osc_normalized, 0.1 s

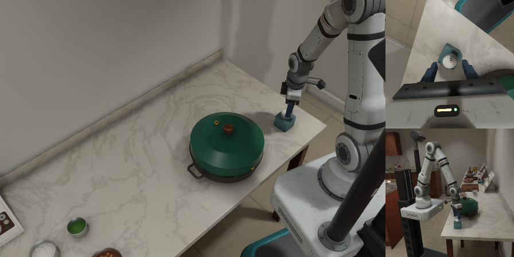R 425 -48 99, 1 0 -100, -79 61 -1, 62. Base. Camera -339 706 1128, 60 -27 -75, -42 -91 0

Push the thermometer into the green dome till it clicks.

[0.009, 0.003, -0.038, 0.000, 0.000, 0.000, -0.13, 0.000, 0.000, 0.000]
